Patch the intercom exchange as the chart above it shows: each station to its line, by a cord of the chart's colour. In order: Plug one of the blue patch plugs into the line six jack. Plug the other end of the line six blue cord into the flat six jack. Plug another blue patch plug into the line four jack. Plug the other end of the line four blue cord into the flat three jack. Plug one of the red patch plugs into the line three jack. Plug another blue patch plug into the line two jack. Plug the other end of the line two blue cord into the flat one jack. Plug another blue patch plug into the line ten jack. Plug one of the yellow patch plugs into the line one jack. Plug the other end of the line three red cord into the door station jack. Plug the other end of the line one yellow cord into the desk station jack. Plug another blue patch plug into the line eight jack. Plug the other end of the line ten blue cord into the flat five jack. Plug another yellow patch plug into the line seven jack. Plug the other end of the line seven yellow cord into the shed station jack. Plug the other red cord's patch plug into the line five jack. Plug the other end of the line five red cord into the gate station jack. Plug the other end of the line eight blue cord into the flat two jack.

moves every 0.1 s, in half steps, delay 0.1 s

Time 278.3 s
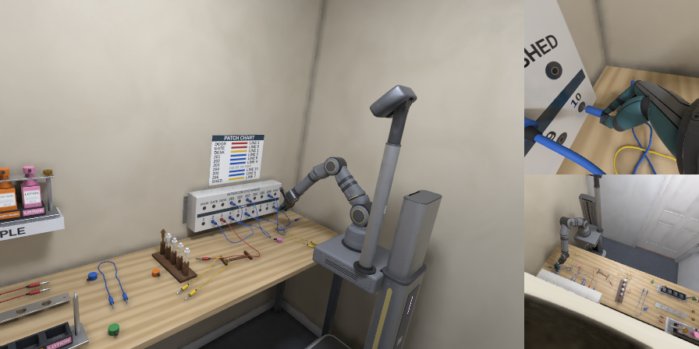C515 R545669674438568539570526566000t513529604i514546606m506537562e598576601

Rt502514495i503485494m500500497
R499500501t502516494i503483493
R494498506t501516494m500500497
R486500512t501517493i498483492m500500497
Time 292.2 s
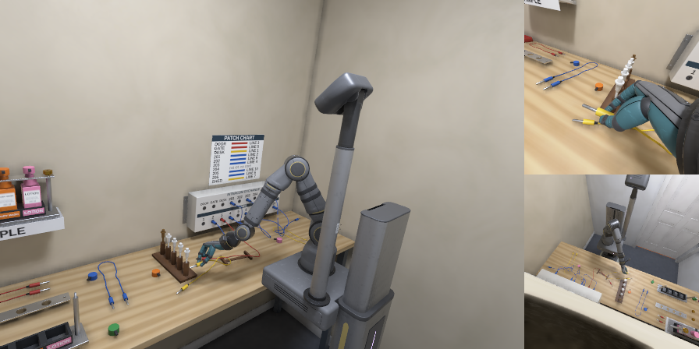C515 R461664507458582460431500573003t514529604i513550606m506538553e543562515

R530428601499580499500t502518494i503482493
R527448607497580497500
R520472614499580496500
R515490617499582496500t504516494i499481492
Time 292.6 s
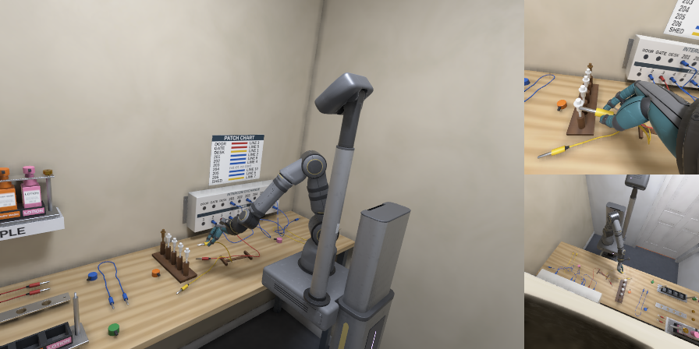C515 R465651523445581480467501594001t513530604i518550606m506538553e554557510

R508510622501582496500
R501524620501582496500
R496538622500580497500t504515495i502485495
R494546625500580497500t502510497i501490497
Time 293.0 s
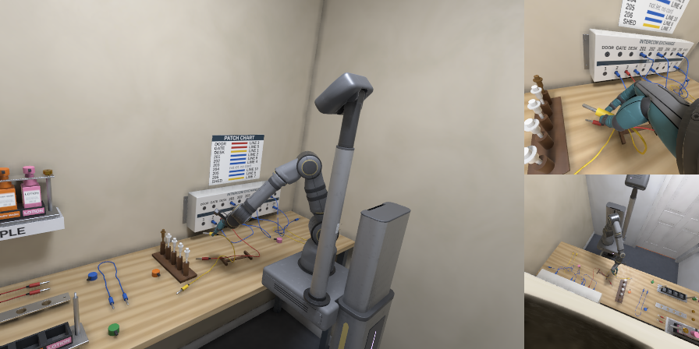C515 R467651542444582504510501600002t514529605i513549606m506538553e549559511

R487552632501580499500t501509497i501492497
R480554636501576499500
R470554635501568499500i502490497
R462550625501558499500t500511496i502488496
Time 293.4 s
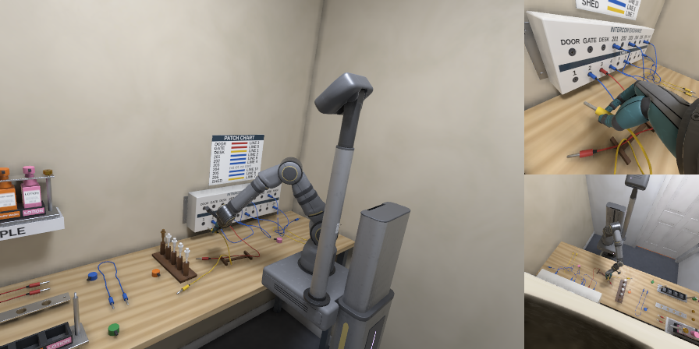C515 R465659562452583527550501587003t516529605i513550606m506538553e533568516

R458544604501542499500t500513496i502487496
R456534583500528500500t500514495i502485495
R461524560t500516494i503483494
R470516543t500517494i503482493
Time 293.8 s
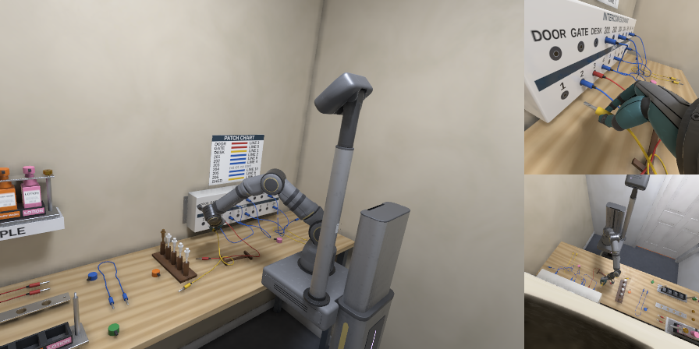C515 R459666580462584539571500570002t515529605i513550606m506538553e521583523

R481510526
Rt500515495i503485494
Rt499510497i502489497
Rt499508497i501491497
